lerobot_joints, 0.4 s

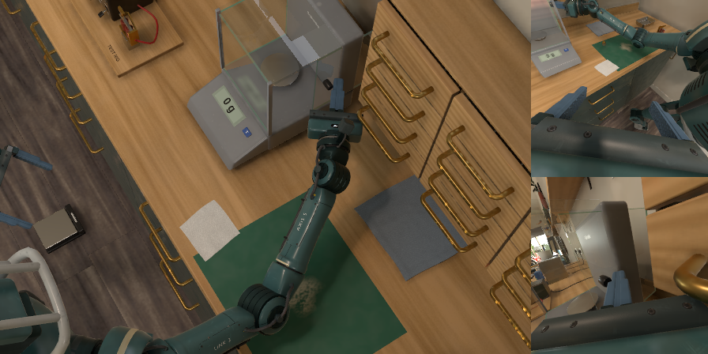R joints 57 40 -15 54 -92 26 -48, 748 -471 1092, 99 13 4, 13 -99 0, 0. L joints 67 33 -26 124 -76 89 -9, 342 48 1147, 5 -81 -59, -99 2 -12, 110. Torso joints 338. Camera -174 -531 2667, 39 9 -91, 23 -97 0
{"right_j1.pos": 57.1, "right_j2.pos": 39.8, "right_j3.pos": -15.5, "right_j4.pos": 54.1, "right_j5.pos": -91.5, "right_j6.pos": 26.2, "right_j7.pos": -48.0, "right_grip.pos": 0, "left_j1.pos": 67.5, "left_j2.pos": 33.4, "left_j3.pos": -25.6, "left_j4.pos": 124.0, "left_j5.pos": -76.0, "left_j6.pos": 88.8, "left_j7.pos": -8.5, "left_grip.pos": 100, "t1.pos": 337.7}

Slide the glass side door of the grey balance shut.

{"right_j1.pos": 51.6, "right_j2.pos": 46.9, "right_j3.pos": -19.1, "right_j4.pos": 68.6, "right_j5.pos": -97.3, "right_j6.pos": 29.7, "right_j7.pos": -31.9, "right_grip.pos": 3, "left_j1.pos": 67.4, "left_j2.pos": 33.4, "left_j3.pos": -25.5, "left_j4.pos": 124.0, "left_j5.pos": -76.0, "left_j6.pos": 88.8, "left_j7.pos": -8.5, "left_grip.pos": 100, "t1.pos": 337.7}
